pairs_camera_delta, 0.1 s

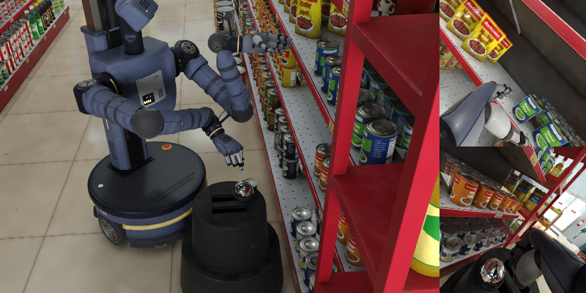R 73 74 1580, 30 89 35, 54 14 -83, 0, tips 21 44 81, 17 48 125, 6 44 75, -10 40 67, -22 39 60. L 210 -351 1539, 77 41 -49, -64 46 -62, 96, tips 15 9 124, 21 -102 125, 4 -103 126, -12 -104 121, -28 -102 104. Camera 1466, -4 -83 -56

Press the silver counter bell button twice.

R: position x=-1 y=+3 z=+3 rotation rx=+0.0 ry=+0.3 rz=-0.2 thumb thumb_x=+0 thumb_y=+0 thumb_z=+0 index index_x=+0 index_y=+0 index_z=+0 middle middle_x=+0 middle_y=+0 middle_z=+0 ring ring_x=-1 ring_y=-1 ring_z=+0 little little_x=+0 little_y=+0 little_z=+0 | L: position x=+0 y=+0 z=+0 thumb thumb_x=+0 thumb_y=+0 thumb_z=+1 index index_x=+0 index_y=+0 index_z=+0 middle middle_x=+0 middle_y=+0 middle_z=+0 ring ring_x=+0 ring_y=+0 ring_z=+0 little little_x=-1 little_y=+0 little_z=+0
